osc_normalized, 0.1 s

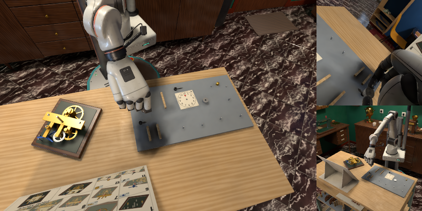R 577 -161 98, 1 1 -100, 100 -7 1, 8, tips 25 45 154, 26 85 156, 9 63 92, -15 60 81, -31 59 74. Base. Camera 870 -300 661, -38 30 -87, 55 83 5

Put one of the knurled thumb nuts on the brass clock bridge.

[-0.042, -0.152, 0.002, -0.010, -0.004, -0.094, 1.00, 0.000, 0.000, 0.000, 0.000, 0.000, 0.000, 0.000, 0.000, 0.000, 0.000, 0.000, 0.000, 0.000, 0.000, 0.000, 0.000, 0.000, 0.000]
